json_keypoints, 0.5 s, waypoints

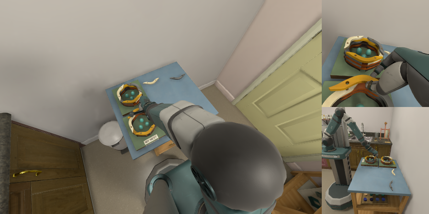R 7 561 108, -36 17 -92, 43 90 0, 3, tips 15 34 124, 16 60 126, 6 44 69. Base. Head 62 63. Camera -31 229 740, 21 40 -89, 88 -47 0
{"arm": {"points": [49.7, 540.8, 218.3, 1.7, 550.7, 108.2, 11.7, 571.6, 108.1], "thumb": [15.4, 33.5, 124.5], "index": [15.8, 59.7, 126.0], "middle": [6.2, 43.7, 69.2]}, "base": [0.0, 0.0, 0.000], "head": [1.083, 1.100]}

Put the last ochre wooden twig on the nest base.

{"arm": {"points": [49.5, 541.4, 203.5, 2.3, 552.6, 93.3, 10.9, 570.6, 93.2], "thumb": [15.3, 38.0, 123.4], "index": [16.2, 55.9, 125.0], "middle": [6.1, 43.6, 69.3]}, "base": [0.2, 0.0, 0.000]}
